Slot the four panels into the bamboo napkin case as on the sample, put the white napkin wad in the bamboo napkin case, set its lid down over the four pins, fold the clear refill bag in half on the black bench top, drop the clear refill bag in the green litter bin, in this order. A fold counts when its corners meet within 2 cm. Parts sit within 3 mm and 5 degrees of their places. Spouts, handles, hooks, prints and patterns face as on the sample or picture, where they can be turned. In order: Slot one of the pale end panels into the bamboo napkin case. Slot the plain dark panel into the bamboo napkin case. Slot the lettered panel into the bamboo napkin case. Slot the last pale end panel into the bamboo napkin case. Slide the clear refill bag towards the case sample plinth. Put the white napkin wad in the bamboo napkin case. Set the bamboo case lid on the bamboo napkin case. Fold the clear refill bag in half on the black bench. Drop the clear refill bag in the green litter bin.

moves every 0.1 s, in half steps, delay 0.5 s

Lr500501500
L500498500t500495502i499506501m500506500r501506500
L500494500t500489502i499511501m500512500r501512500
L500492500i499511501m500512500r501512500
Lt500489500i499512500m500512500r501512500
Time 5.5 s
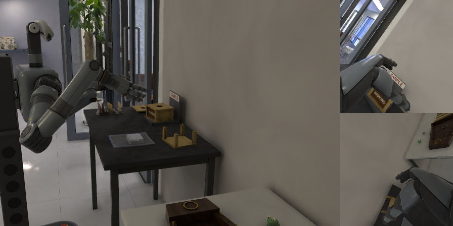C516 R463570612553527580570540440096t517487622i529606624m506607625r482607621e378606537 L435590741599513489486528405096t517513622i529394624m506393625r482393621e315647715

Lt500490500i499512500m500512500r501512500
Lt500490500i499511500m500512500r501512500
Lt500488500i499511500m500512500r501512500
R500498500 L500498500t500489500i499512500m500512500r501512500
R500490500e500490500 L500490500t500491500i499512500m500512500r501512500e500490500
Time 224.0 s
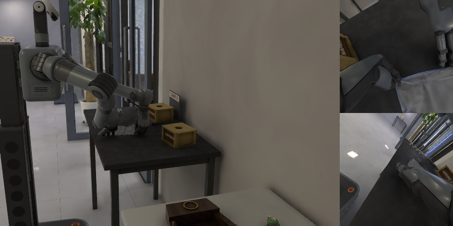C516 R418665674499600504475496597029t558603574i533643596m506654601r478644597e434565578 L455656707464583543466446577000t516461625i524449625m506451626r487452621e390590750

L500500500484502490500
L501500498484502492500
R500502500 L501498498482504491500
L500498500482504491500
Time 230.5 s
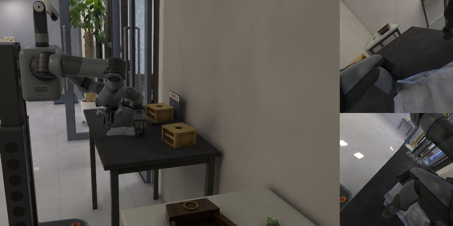C516 R414646704499600500467500594096t521490623i529608623m506609624r482610620e441552608 L456656705497599488467511594016t516470624i525437624m506437625r486437621e369598761

R499504502t500511500i499489500m500488500r501488500
R500504500t500514500i499487500m500488500r501488500
R500506500502498501500t500513500i499489500m500488500r501488500
R500508500t500510500i499488500m500488500r501488500
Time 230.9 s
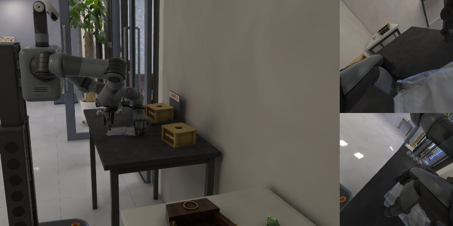C516 R414647704499600500467500594074t517503624i528593625m506595624r483595621e441553608 L456656705497599488467510594016t517469624i525437624m506437625r486437621e369598761

R498510499502500501500t500508500i499488500m500488500r501488500
R498510499t500501500i499494500m500495500r501493500
R500508500502500501500t500503499i500498499r501494500
R502508501504500501500t500500499i500498500m500498500r500498500 Lt500501500
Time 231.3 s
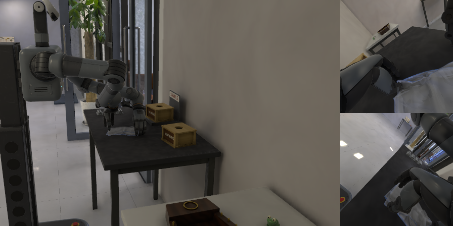C516 R414648705498600501467499594049t517515624i527581625m506582625r484582621e441554608 L456656705497599488467510594016t517469624i525437624m506437625r486437621e369598761

R502508501t500503500i500496500m500495500r500496500
R500506500
R498504499t500503501r500498500
R500504500502500501500t500501500i500499500
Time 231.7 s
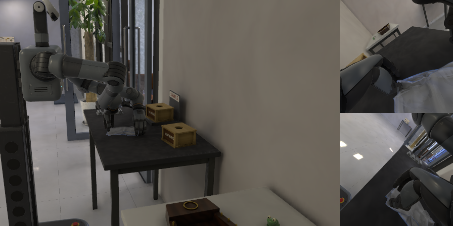C516 R413650705498600502467498594030t517523624i526570625m506570625r485570621e441556607 L456656705497599488467510594016t517469624i525437624m506437625r486437621e369598761

R500504500t500505499i500496499m500498499
R500504500t500502500i500499500m500499500
Rt500501500
Rm500501500
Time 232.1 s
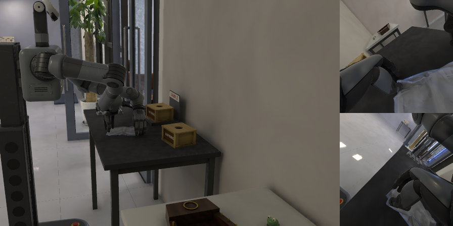C516 R413651705497600503467496594024t517526623i525566625m506566625r486566621e441558606 L456656705497599488467510594016t517469623i525437624m506437625r486437621e369598761

R500504500i500501500
R500508500
R500512500
R500516500
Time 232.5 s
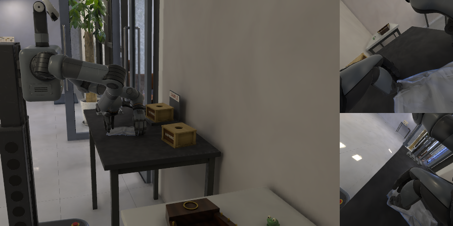C516 R413652705497600504467495594019t517529623i525564624m506565624r486566621e441559606 L456656705497599488467510594016t517470623i525437624m506437625r486437621e369598761

R500516500
R500516500
R500514500
R502510501
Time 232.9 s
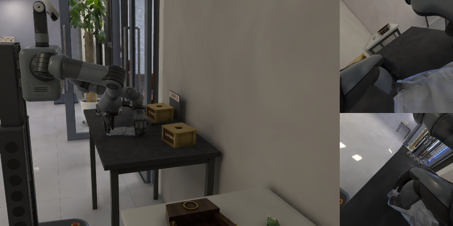C516 R413654705497600504467495594021t517528623i525565624m506566624r486566621e440561606 L456656705497599488467510594016t517470623i525437624m506437625r486437621e369598761

Lt500501501
R501508498
hold
hold
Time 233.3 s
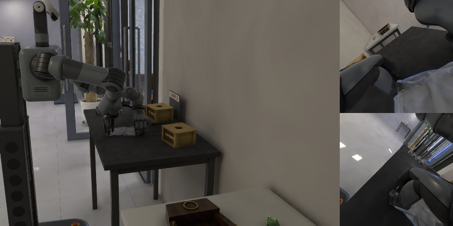C516 R413657705497600504467495594021t517528623i525565624m506566624r486566621e440563606 L456656705497599488467510594016t517470623i525437624m506437625r486437621e369598761

R500508500t500501500i500498500m500498500r500497500 Lt500501500
R499508502t500504500i500496500m500496500r500495500
R501506504m500496500
R501506504i500496500m500496500r500495500
R499506504t500504500i500496500m500496500r500495500
R498506506i500496500m500496500r500495500
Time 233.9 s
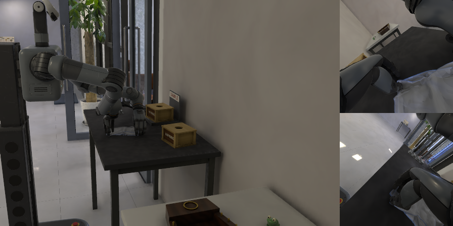C516 R413657705497600504467495594020t517529623i525565624m506566624r486566621e440563607 L456656705497599488467510594016t517470624i525437624m506437625r486437621e369598761

R498506506t500504500i500495500m500495500r500495500 Lt500501499
R499506504t500504500i500495500m500495500r500495500
R499506504t500504500i500495500m500495500r500495500
R499506504t500505500i500495500m500495500r500495500
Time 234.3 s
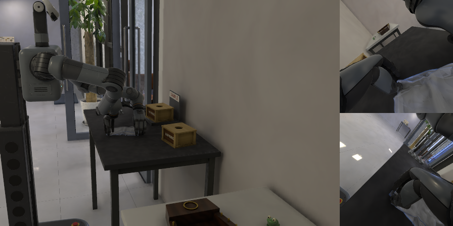C516 R413657705497600504467495594013t517532623i525561625m506561624r486560621e440563607 L456656705497599488467510594016t517470624i525437624m506437625r486437621e369598761

R499506504t500505500i500495500m500495500r500495500
R499506504t500506500i500495499m500495500r500496500 Lt500500501
Rt500506500i500495499m500495500
Rt501507500
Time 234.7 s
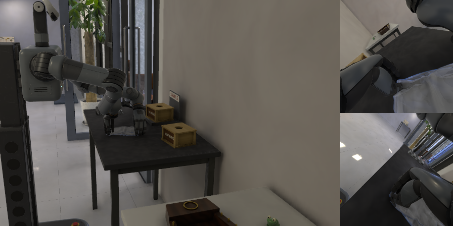C516 R413657706497600504467495594005t517534624i524555625m506556624r487554621e440564608 L456656705497599488467510594017t517470623i525437624m506437625r486437621e369598761

Rt501508499
Rt501508498
Rt502514495i499493497m500496498
Rt502520493i499489496m500494497
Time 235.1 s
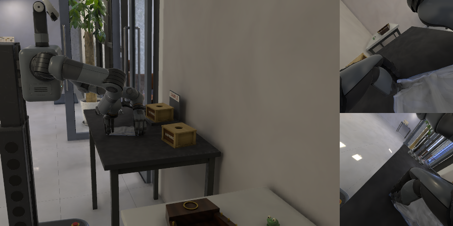C516 R412657707497600504467495594000t516538624i524550625m506549625r487548621e440564609 L456656705497599488467511594017t517470623i525437624m506437625r486437621e369598761

Rt503520492
hold
Ri499488495
Rt503517493
R500502500
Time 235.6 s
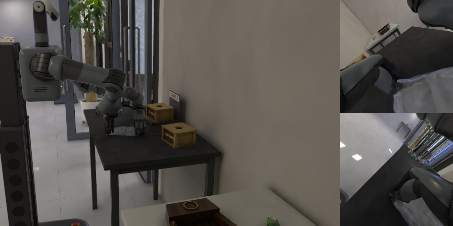C516 R412657707497600504467495594000t516542624i524550625m506547625r487548621e440564609 L456656705497599488467510594016t517470624i525437624m506437625r486437621e369598761

R500500500
R500496500
R500492500
Rt502515494i499490496m500497498r500501500
R500496500t501505498i500501500m500505500r499507500
Rt501493500i501508500m500511501r499510500
Rt500489500i501511500m500513500r499512500
Ri501507499 Lt500501500
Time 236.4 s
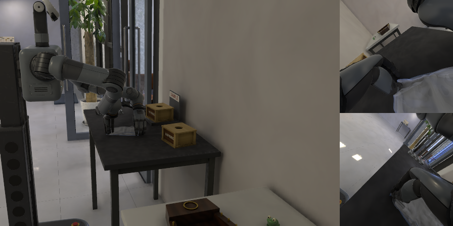C516 R412657707497600504467495594000t516542624i524550625m506547625r487548621e440564608 L456656705497599488467511594016t517469624i525437624m506437625r486437621e369598761

Ri501506500m500506500r499506500
Ri500502500
Rm500501500
R500496500
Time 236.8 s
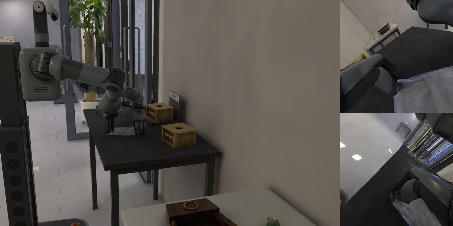C516 R412656707497600504467495594000t517540623i524555625m506554625r487555621e440563608 L456656705497599488467510594016t517469624i525437624m506437625r486437621e369598761

R500488500
R505476504502502501500t501495500i500505500m500505500r500505500 L500494500
R513462511502506501500t501490500i501510500m500510500r499510500 L500482500
R519458517504510499500e503482497 L499466508
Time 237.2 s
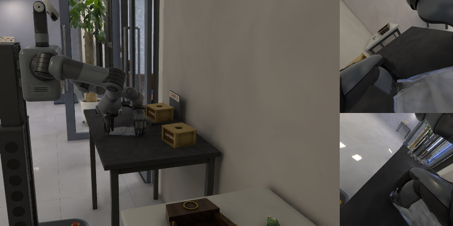C516 R412656707497600504467495594014t516532624i525562625m506562625r486562621e440563608 L456656705497599488467510594016t517469624i525437624m506437625r486437621e369598761

R528462523506514500500t500494500e501496492 L495448520496500499500
R530472523506514500500e498510487 L491440537494498498500
R521484518504510499500e498512493 L486442557492498497500t500499500
R511492510503506499500e499508497 L486454557492498497500
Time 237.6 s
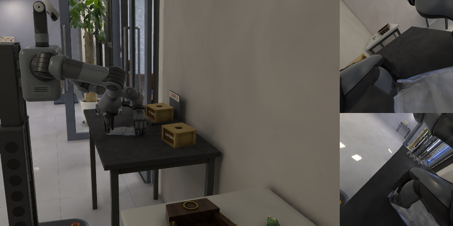C516 R413652708497600505468494595018t517530624i525564625m506564625r486565621e440560607 L456655705497599488467510594017t517470624i525437624m506437625r486437621e369597761

L490468541494498498500
L495484521496500501500
L500494506
L502498501500500500500
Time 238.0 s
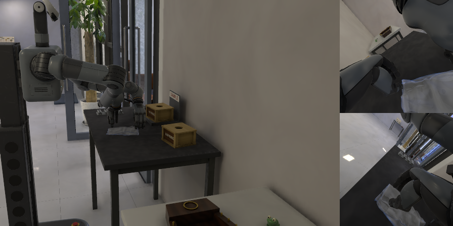C516 R419645713498600509477490597033t517522624i526572625m506572625r485573621e440561606 L454644711498599485466513593017t517470624i525437624m506437625r486437621e364593767

R500500500
hold
hold
L500504494500504500500
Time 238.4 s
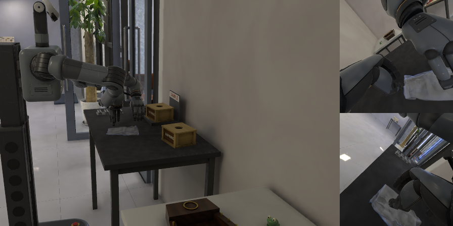C516 R420644714498599510478490597034t517522624i526572625m506572625r485573621e440561606 L452638718500598481465518592016t517469624i525437624m506437625r486437621e361592770

L501508485500510500500
L501514473501518503500
L503520463501524503500
L503524455501530503500
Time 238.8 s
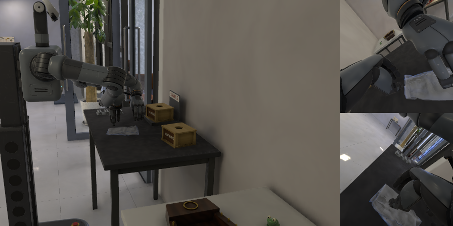C516 R420644714498599510478490597034t517522624i526572625m506572625r485573621e440561606 L453638718500598481465518592016t517469624i525437624m506437625r486437621e361592770

L503528450501532503500
L505532451501532503500
L505534455501528503500
L505536468501518503500
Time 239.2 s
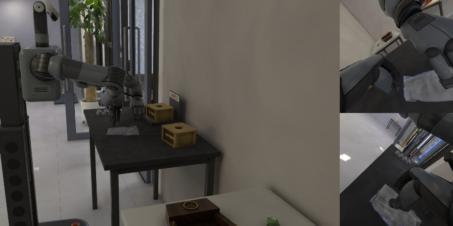C516 R420644714498599510478490597034t517522624i526572625m506572625r485573621e440561606 L453640714497598482474517595016t517469624i525437624m506437625r486437621e367593767

L504536482
L505530491
L506522494
L506514494
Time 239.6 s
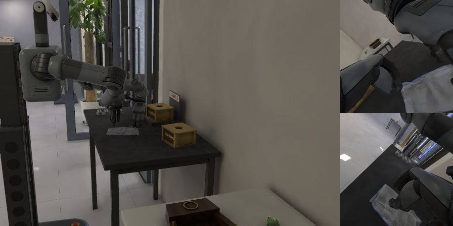C516 R420644714498599510478490597034t517522624i526572625m506572625r485573621e440561606 L454647704491598484497516599016t517469624i525437624m506437625r486437621e378594758

L506510496
L503506497
L500502500
L499492502t500501500
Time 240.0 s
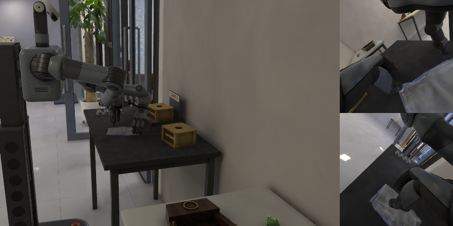C516 R420644714498599510478490597034t517522624i526572625m506572625r485573621e440561606 L455654700489598485502516599016t517469624i525437624m506437625r486437621e381596753

L499480502
L498464506
L497452514498498499500e493482525
L499448538496494499500
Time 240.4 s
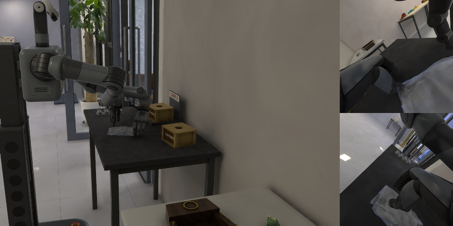C516 R420644714498599510478490597034t517522624i526572625m506572625r485573621e440561606 L456656699489598485502516599016t517469624i525437624m506437625r486437621e382596752

L498452561495490496500
L496460564495488496500
L497468556494488498500
L499478540496492499500
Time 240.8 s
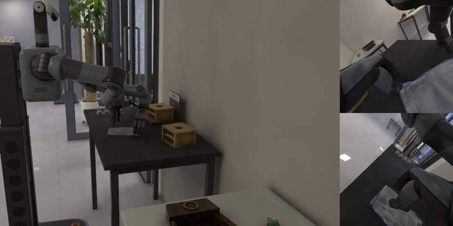C516 R420644714498599510478490597034t517522624i526572625m506572625r485573621e440561606 L456652700489598485502516599016t517470624i525437624m506437625r486437621e381595754

L500486523498496499500
L501494509
hold
hold
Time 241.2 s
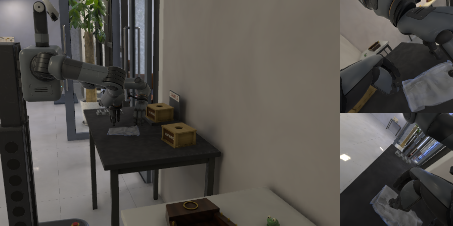C516 R420644714498599510478490597034t517522624i526572625m506572625r485573621e440561606 L455640712494598481495519598017t517470624i525437624m506437625r486437621e374591763

R492500497 L500508494503498499500t500502500i500498500m500498500r500497500
R485500495 L502516484507496498500
R483500494 L501532466514492496500
R485498495 L503544456520490497500
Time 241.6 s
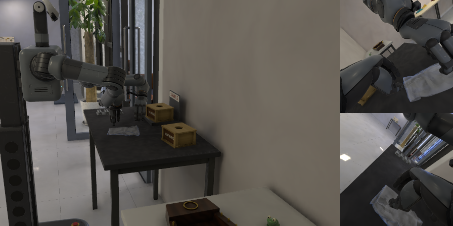C516 R420644714498599510478490597034t517522624i526572625m506572625r485573621e440561606 L455638716495598479492521598017t517470624i525437624m506437625r486437621e373591765

L502554458518490496500
L503554467515492495500
R500500500 L500548481510496497500
L500534494
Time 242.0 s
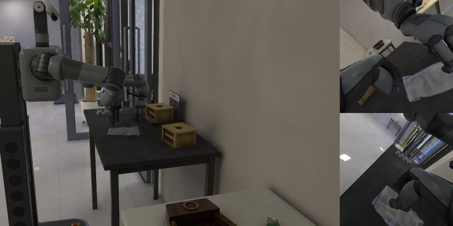C516 R418644713498600510478490597034t517522624i526572625m506572625r485573621e440562605 L455640715495598481491518598019t517471624i525436624m506435625r486435621e373591764

L500524500
L500516500
hold
hold
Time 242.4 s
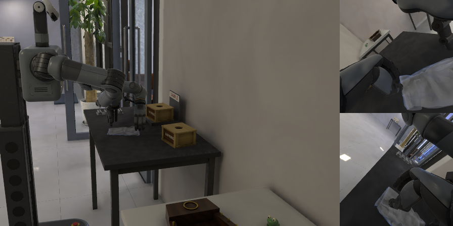C516 R416644712498599510478490597034t517522624i526572625m506572625r485573621e440564604 L456651707499600494484506599020t517472624i525435624m506435625r486434621e373595761

hold
L497494501
L497482501t500497500i500501500m500503500r500504500
L499474504500496500500t500495500i500504500m500505500r501506500
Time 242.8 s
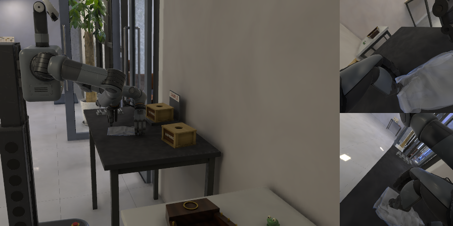C516 R416644712498599510478490597034t517522624i526572625m506572625r485573621e440564604 L456656706499600496484504599020t517472624i525435624m506435625r486434621e373596760

L497476508501494498500t500495500m500505500
L494486511503494499500t500495500i500504500m500504500r500504500
L493494513503494499500t500500499i500499500m500501500r500503500
L497498509503492499500t500496499i500502500m500502500r500501500
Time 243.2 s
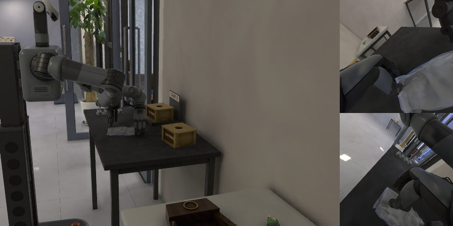C516 R416644712498599510478490597034t517522624i526572625m506572625r485573621e440564604 L456656706499600496484504599020t517472624i525435624m506435625r486434621e373596760

L499498508t500499500i500501500m500501500
L499500504502498501500t500499500i500501500
Lt500496499i500502499m500502499
Lt500500501i500501500m500501500
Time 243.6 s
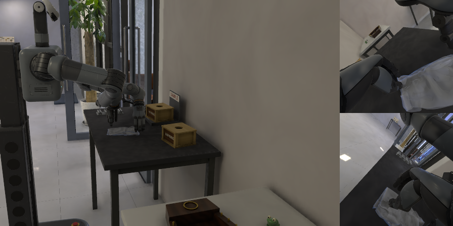C516 R416644712498599510478490597034t517522624i526572625m506572625r485573621e440564604 L455651708500600497480503598010t517466624i525439624m506440625r486440621e371595762

Lt500499500
Lt500497499i500502500m500501500
Lt500501500i500501500m500499500
hold
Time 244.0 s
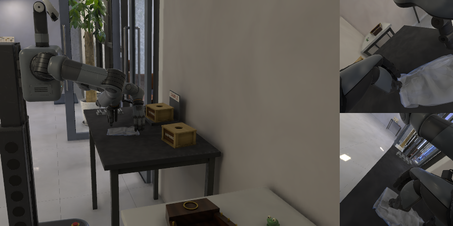C516 R416644712498599510478490597034t517522624i526572625m506572625r485573621e440563604 L455651710500600498477502597008t517465623i525440624m506441625r486441621e369595764

L501506496
L505514493
L505518493
L504520495
L501516496e503500497
L501512496e503498499
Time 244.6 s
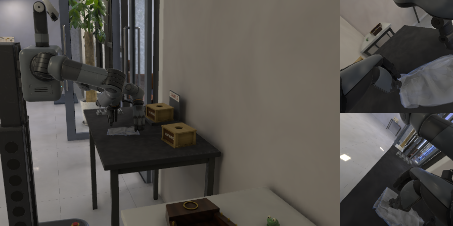C516 R416644712498599510478490597034t517522624i526572625m506572625r485573621e440564604 L455652709500600498477502597006t517464623i525442624m506441625r486441621e370595763

L501506498
hold
hold
hold
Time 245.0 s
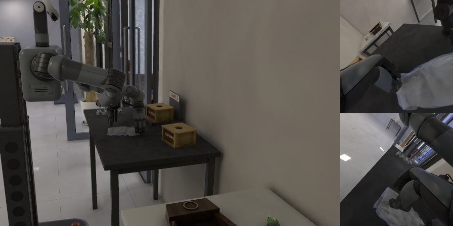C516 R416644712498599510478490597034t517522624i526572625m506572625r485573621e440563604 L456656708500600498477502597006t517464623i525442624m506441625r486441621e371596762

hold
Lt500501501
hold
Lt500497500i500502500m500504500r500505500
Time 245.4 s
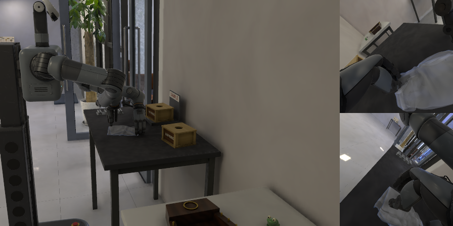C516 R416644712498599510478490597034t517522624i526572625m506572625r485573621e440563604 L456657708500600498477502597006t517464623i525442624m506441625r486441621e371596761

L499502502t500495500i500503501m500505500r501506500
L501502503t500494500i500504501m500505500r501506499
L501502503t500494500i500505500m500505500r501506499
L501504504t500494500i499507499m500505500r501506500
Lt500494500i499507499m500505500
L499504504i500505499m500501499
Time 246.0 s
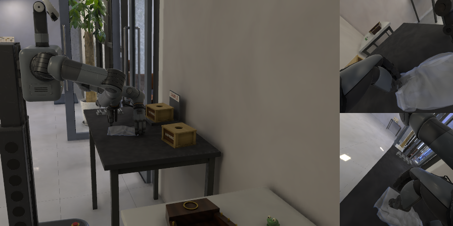C516 R416644712498599510478490597034t517522624i526572625m506572625r485573621e440563604 L456656708500600499477502597006t517464624i524442624m506442625r486442621e371596761

L499504504t501490497i499506498m500504498
L501504504t502484494i499510496m500506497
Lt503481492i499512495m500507497
hold
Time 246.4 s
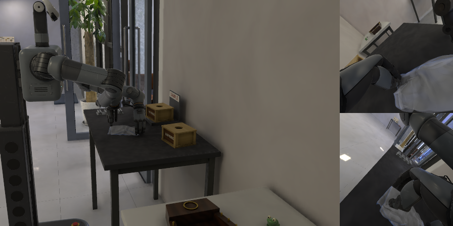C516 R416644712498599510478490597034t517522624i526572625m506572625r485573621e440563604 L456656708500600498477502597000t517458624i524447625m506449625r487451621e371596762

L500504500t503482493
hold
hold
hold
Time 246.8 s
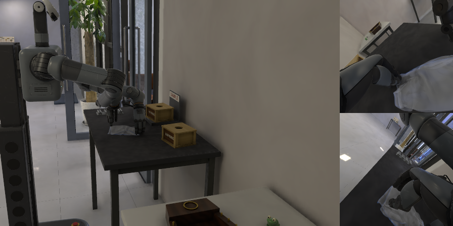C516 R416644712498599510478490597034t517522624i526572625m506572625r485573621e440564604 L456656709500600498477502597000t516456624i524448625m506449625r487452621e371596762

L500500500
L500496500
L500494500
L500492500t503483494i499511496
Lt503490496i499506498m500502498r500497500
Lt502503499i500497499m500495499r499494499
Lt502510500i501491501m500490500r499489500
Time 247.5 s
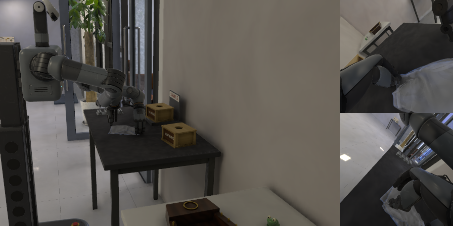C516 R416644712498599510478490597034t517522624i526572625m506572625r485573621e440564604 L456656709500600498477502597000t515455624i524448625m506449625r487452621e371596762

Lt501512500i501491500m500490500r499492500
Lr499491500
Li500497499
hold
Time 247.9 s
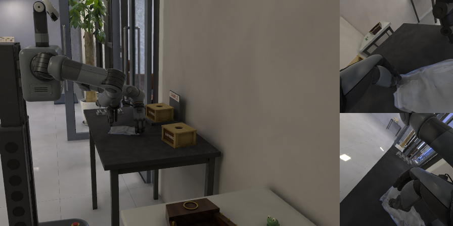C516 R416644712498599510478490597034t517522624i526572625m506572625r485573621e440563604 L456655709500600498477502597000t516456624i524447625m506448625r487450621e371595762

L500498500
L500488500
L499474502498500499500
L497456516490502499500
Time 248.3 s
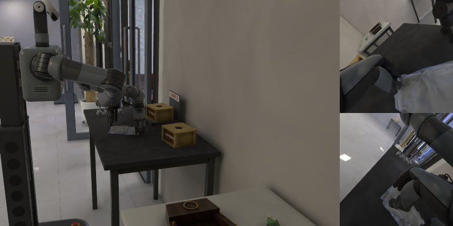C516 R416644712498599510478490597034t517522624i526572625m506572625r485573621e440563604 L456655709500600498477502597012t517468624i525439625m506438625r486439621e371595762

L496442530481504500500
L494442540475506500500
L493452542473506499500
L495466532479506499500
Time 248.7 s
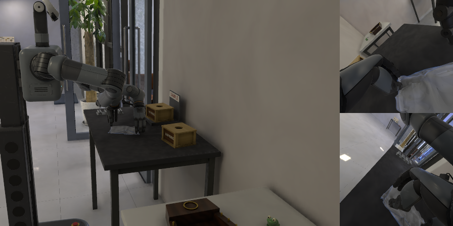C516 R416644712498599510478490597034t517522624i526572625m506572625r485573621e440563604 L456654709501600498477502597013t517468624i525438625m506438625r486438621e371595763

R500500500 L497478520487504500500
hold
L499498502
hold
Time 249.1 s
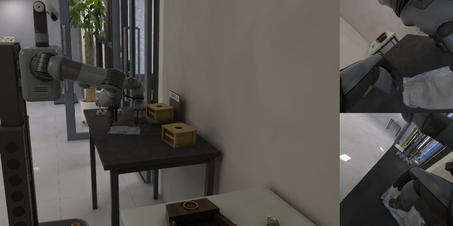C516 R416644712498599510478490597034t517522624i526572625m506572625r485573621e440563604 L455641716502598481481519596013t517468624i525438625m506438625r486438621e367592767

hold
L492496510500496500500
L484490522498494499500
L470482542498488499500
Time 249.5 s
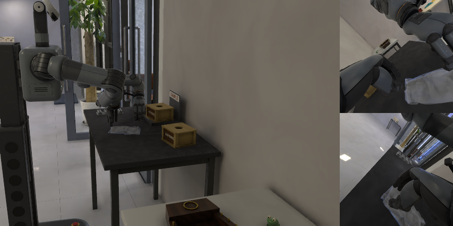C516 R416644712498599510478490597034t517522624i526572625m506572625r485573621e440564604 L454638719501597476482524595013t517468624i525438625m506438625r486438621e366592768

R499500502t500498500i500502500m500502500r500502500 L458474559498482499500
R506500508500504500500t500497500i500503500m500503500r500503500 L447466572499478497500
R517500517497510501500t500497500 L442464579497476497500e408464537
R532502530496518501500r500501500 L441464581497476497500e408456533
R543502541494524500500 L441462581496476499500
